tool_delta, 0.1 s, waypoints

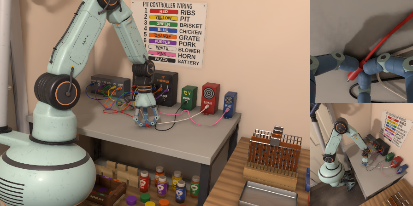R -15 528 1341, 9 99 -13, 81 0 59, 7, tips 0 -13 131, 8 7 130, -6 9 131. Base. Camera 529, 1 30 95, 100 -4 0

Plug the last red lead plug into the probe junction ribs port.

R500500500500500500493t500510494i491493492m509490491 B500500500
